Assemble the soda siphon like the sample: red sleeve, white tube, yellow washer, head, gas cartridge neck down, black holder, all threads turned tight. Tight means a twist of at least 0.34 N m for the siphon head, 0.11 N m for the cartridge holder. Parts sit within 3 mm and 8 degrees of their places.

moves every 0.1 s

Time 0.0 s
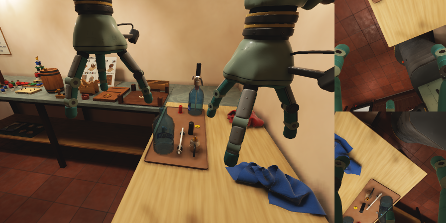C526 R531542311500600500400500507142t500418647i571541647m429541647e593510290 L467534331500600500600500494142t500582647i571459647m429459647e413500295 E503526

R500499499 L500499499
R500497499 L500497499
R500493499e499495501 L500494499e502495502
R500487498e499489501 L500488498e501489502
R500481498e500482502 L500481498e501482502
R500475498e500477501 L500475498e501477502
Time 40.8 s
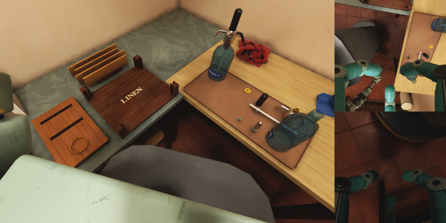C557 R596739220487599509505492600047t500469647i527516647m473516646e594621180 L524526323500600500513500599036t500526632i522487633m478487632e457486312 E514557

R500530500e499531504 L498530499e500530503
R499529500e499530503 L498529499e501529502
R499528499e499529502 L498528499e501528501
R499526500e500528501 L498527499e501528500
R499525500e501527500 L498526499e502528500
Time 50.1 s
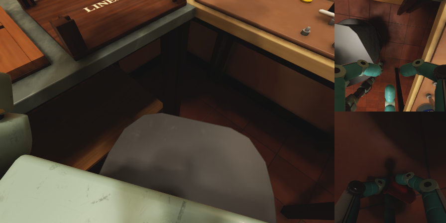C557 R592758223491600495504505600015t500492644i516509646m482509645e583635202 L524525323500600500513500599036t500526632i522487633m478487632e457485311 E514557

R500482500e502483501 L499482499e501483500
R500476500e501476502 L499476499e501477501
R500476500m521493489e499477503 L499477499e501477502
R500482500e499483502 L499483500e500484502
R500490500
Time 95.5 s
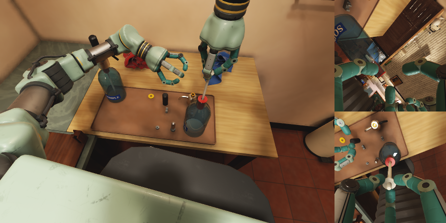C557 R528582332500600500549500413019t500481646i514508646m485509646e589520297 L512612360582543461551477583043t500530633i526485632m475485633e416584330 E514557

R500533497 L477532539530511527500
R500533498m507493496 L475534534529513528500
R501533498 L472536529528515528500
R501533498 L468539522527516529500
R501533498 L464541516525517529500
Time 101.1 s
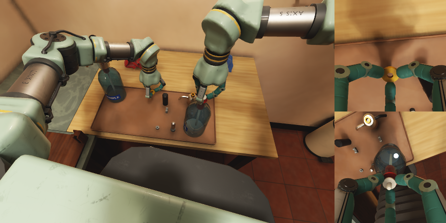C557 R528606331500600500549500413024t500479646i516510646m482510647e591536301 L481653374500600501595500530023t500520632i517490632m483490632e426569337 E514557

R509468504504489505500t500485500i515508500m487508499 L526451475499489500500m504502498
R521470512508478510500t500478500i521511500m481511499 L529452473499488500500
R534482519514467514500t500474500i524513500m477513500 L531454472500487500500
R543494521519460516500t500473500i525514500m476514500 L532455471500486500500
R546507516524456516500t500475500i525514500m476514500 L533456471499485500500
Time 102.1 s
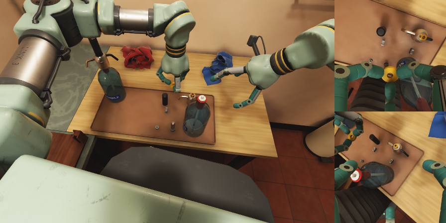C557 R552605339453582532588548505121t500432647i559534647m441534647e628553269 L506616352500600500576500565023t500520632i517490632m483490632e436550340 E514557

R518528475541465505500 L534464468499487500500
R512527472541469503500 L533467468499488500500
R506526471540474502500 L532470469500489500500
R501524471537478501500 L531473470500490500500
R496523472535481500500 L529482472500492500500
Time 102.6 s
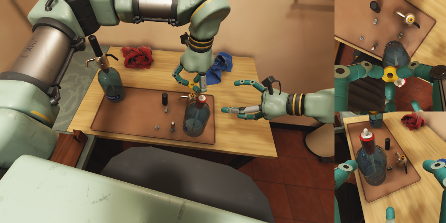C557 R556615329433559546572534561121t500431647i560534647m441534647e636569244 L519604340500600500564500577023t500520632i517490632m483490632e449543341 E514557

R491523473532485500500e498538466 L526493475499494500500
R485522481527488499500 L519506481499496500500
R480519492521492499500 L509516490
R481512500514495499500 L502517496
R486506503 L498511499500499500500
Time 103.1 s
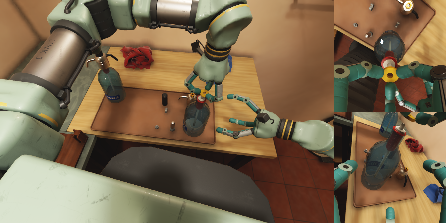C557 R551625322424538552558502582121t500431647i560534647m441534647e634583236 L527605332499600499559501581023t500520632i517490632m483490632e457546340 E514557

hold
hold
hold
hold
hold
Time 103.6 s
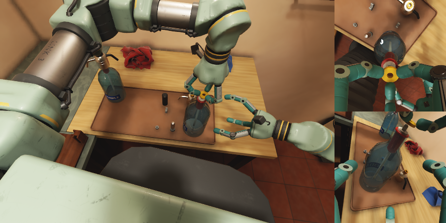C557 R550625323424537553557500582121t500431647i560534647m441534647e634584236 L528606332499600499558501582023t500520632i517490632m483490632e458547340 E514557

hold
R497498500 L497499500
R496498500 L497499501
L497499500
hold
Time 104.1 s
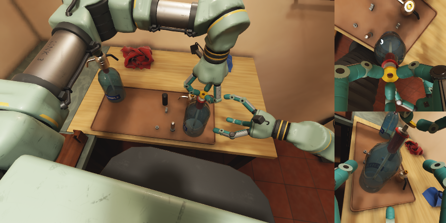C557 R549625323424537553557500582121t500431647i560534647m441534647e634584237 L527607332499600499558501581023t500520632i517490632m483490632e458547340 E514557

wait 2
Li495501498
L498500499501500499500
L498502499
L498504499
L498504499
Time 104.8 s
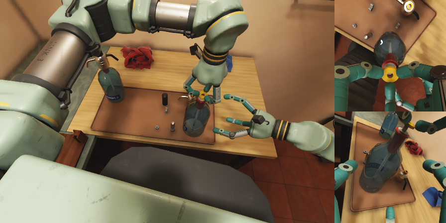C557 R549625323424537553557500582121t500431647i560534647m441534647e634584237 L527607332500600500558500581023t500520632i517489632m483490632e457547340 E514557

L498505499
L498505499
L498505499
L499504499
hold
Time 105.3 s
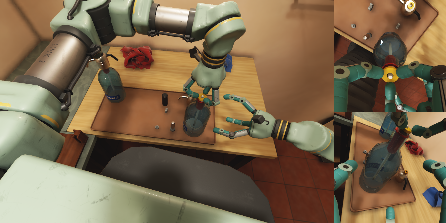C557 R549625323424537553557500582121t500431647i560534647m441534647e634584237 L527610332500600500558500581023t500520632i517489632m483490632e457549340 E514557

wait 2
L498499499
Li496503498
R502499502 Lt500499500i498502499m503501499
R511499507 L499498499t500499500i499500500m501500500
R521498511 L499497499t500501500i501499500m499499500
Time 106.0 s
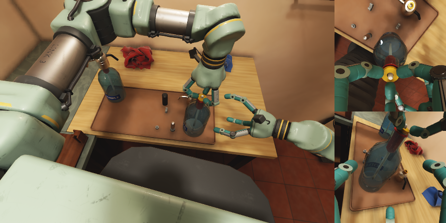C557 R550625324424537553557500582121t500431647i560534647m441534647e634585237 L527610332500600500558500581023t500520632i517489632m483490632e457549340 E514557

R530495512 Lt500503500i502498500m497498500
R535493510 L499497499t500505500i504498500m496498500
R537491508501500500500 L499497499t500512501i511495501m490494501
R537491504e500505489 L498494499t500513506i517491511m484491511
R535490501e497512486 L498488499t500516511
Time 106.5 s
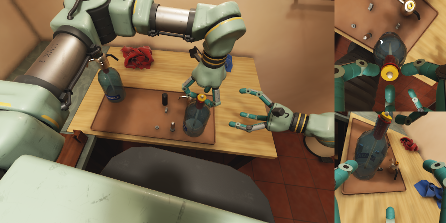C557 R565623328424537553557500582121t500431647i560534647m441534647e634585232 L527609332500600500558500581045t500530634i526484635m474485635e457549340 E514557

R532491496e494520482 L498480499i509495508
R527492488e491525477 L499468501500498500500
R517496480e490525475 L499464508500497500500t500503502m499499501
R499501477e492519477 L499470521500495500500t500500499m499500500
R480506479 L498483534500494500500t500499498
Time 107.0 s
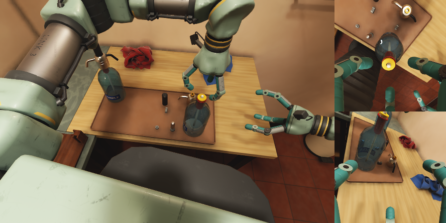C557 R575621323424537553557500582121t500431647i560534647m441534647e631593222 L527598335500600500556500583066t500542644i535479643m465479643e456541340 E514557

R467510486 L498501544500492500500t500499499
R461512493 L498516548500490500500
R459513500 L498528547500489500500t500501501
R460514504 L498535542501488500500e508528501
R461514507 L498541536501487500500
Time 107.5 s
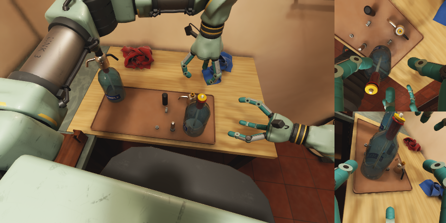C557 R560627320424537553557500582121t500431647i560534647m441534647e628599223 L527604354500600499543501590066t500541643i535479643m464480643e458545340 E514557

R462514509 L499545530501487500500
R462513512 L499547525501488500500
R463514515 L499549520501488499500
R464514517 L498552516501489499500
R465514518 L498552511500490500500
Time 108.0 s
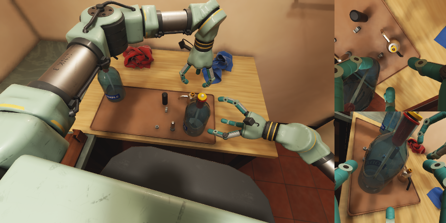C557 R545633326424537553557500582121t500431647i560534647m441534647e622608232 L527624365500600499526501596066t500541643i535479643m464480643e461558339 E514557

R466514519 L498549507501492500500
R468514519 L499543503501494500500
R471512518 L499533500
R476509514 L499523499
R485505509 L498512498
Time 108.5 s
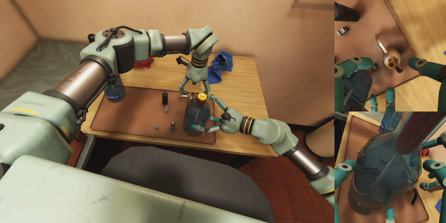C557 R532639334423537553557500582122t500429646i560534647m441534647e613615242 L527642367500600500518500598066t500541643i535479643m464480643e464569337 E514557

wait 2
Rt500503501
Rt500504501
Rt500506501i498499500m502499500 L499499500t500498498i498502497m502501497
Rt500503500i496498500m504498500 L499505500500499500500t500495494i496503494m505502494
Ri496498500 L500513499500497500500
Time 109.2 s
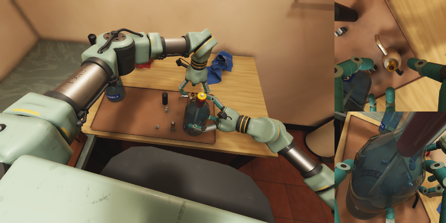C557 R531639335423537553557500582121t500429646i559534647m442534647e612616244 L527643367500600500518500598063t500540642i534480642m466480641e464571337 E514557

Ri496498500m504497500 L500521499t500496494i496502494m504502494
Rt500502501i496498500m505497500 L500525499500497500500t500497497i496502495m504502495
Ri496498500 L499527500i496502496m504503496
Ri496498500m500500501 L499527499t500498499i496502498m504503498
Ri496498500m499500500 L499525499t500498497i496502499m504502499
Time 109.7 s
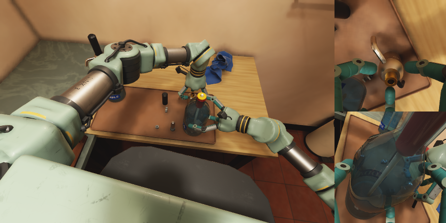C557 R531639335424537553557500582114t500428646i552530647m446532646e612616243 L528654367500600500515500599048t500534635i527484633m473485633e467577335 E514557

Ri496498500 L498522499t500497497i496502499m505503499
Ri496498500 L498515499t500496498i495503500m505503500
Rt500508501m504497501 L498508499t500499501i500501500m501500500
Rt500520501i482489499m519488500 Lt500496499i493504496m507504496
Rt500532500i468481494m533480496 Lt500489496i485509490m515509490
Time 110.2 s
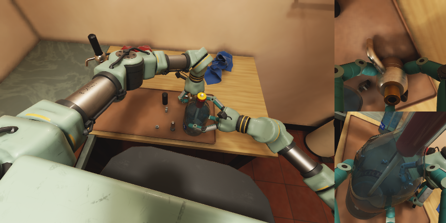C557 R531639335423537553557500582110t500430646i549529647m447531647e612616244 L528660367500600500515500599042t500532633i524486632m477486632e469581333 E514557

Rt500537499i462477491m538477493 Lt500482492i478513485m521513485
Ri464476491m531477494 Li480513486
Rt500538498m522477495
Rt500536498i467475490m518477495
L499495499499499500500
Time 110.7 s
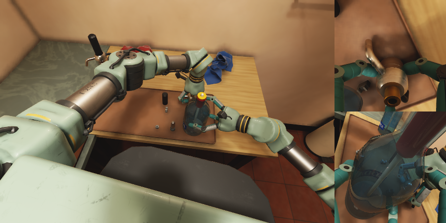C557 R531639336424537553557499582100t500430646i545529647m460530647e612616244 L528660367500600500515500599040t500531633i523486631m478487631e469581333 E514557

R499501499t500536499i468473490m518475495 L498483499499497500500m520512487
R499502499 L494468497500491499500
Ri469473490m517475495 L484453493500481499500
R498503498 L473444487500470500500
R498503498i470473490m516475495 L466440481499459500500
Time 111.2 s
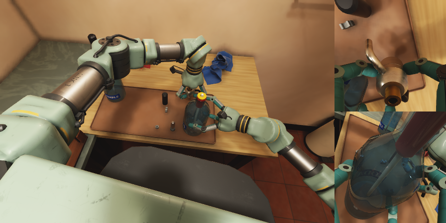C557 R531639336424537553557499582100t500430646i546528647m460530647e612616244 L522646365500600500490500600040t500531633i523486632m478487632e460574337 E514557

Rt501537499i470473491m515474496 L465439477500452500500
R499504498 L467439474500446500500
Rt501537499m514474496 L472438472499442500500
L479437468499439500500e475483502
Rt501537499i471473491m512474496 L488436466499438500500
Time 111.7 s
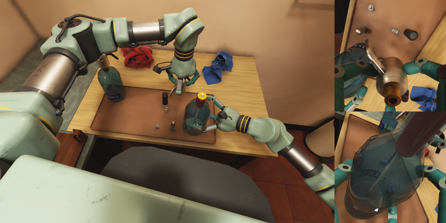C557 R531639336424537553557499582100t500429645i546528647m460529647e612616244 L512623355501600501428500569040t500531633i523486632m478487632e442564340 E514557

L499437463499438500500
Rt501537499m511473496 L511439462499440500500
L524444461499444500500
Rt501538499i471473491m509473496 L535453463499451500500t500483491
Rt501538499i472473491 L542469467499460500500i481514487
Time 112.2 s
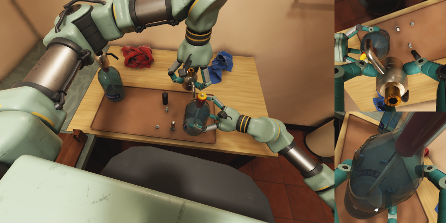C557 R531639336424537553557499582101t500429645i546527647m459529647e612616244 L518597338501600501401501486040t500531633i523486632m478487632e448557341 E514557

Rt501538499i472472491m508473496 L540488474499470500500
Rt501538499m507473496 L528508483500481500500
Rt501538499 L513518492500489500500
Rt501538499m506473496 L503515497
Rt501539499i473472491m505473496 L499507499
